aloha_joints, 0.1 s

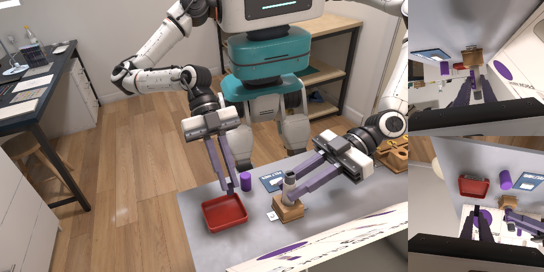R joints 33 56 -41 119 36 -66 42, 556 -254 114, 70 12 -71, -16 99 0, 14. L joints 84 10 -130 63 -133 -31 -136, 577 -126 81, 21 -92 -33, 97 22 0, 27. Torso joints 320. Base. Camera 947 -297 540, -81 1 -59, 12 98 -14
[1.469, 0.176, -2.264, 1.103, -2.321, -0.533, -2.366, 0.21, 0.575, 0.976, -0.712, 2.079, 0.620, -1.146, 0.726, 0.11, 0.320, 0.000, 0.000, 0.000]

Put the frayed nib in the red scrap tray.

[1.468, 0.176, -2.264, 1.102, -2.321, -0.533, -2.366, 0.00, 0.476, 1.016, -0.713, 2.028, 0.578, -1.009, 0.718, 0.00, 0.320, 0.000, 0.000, 0.000]
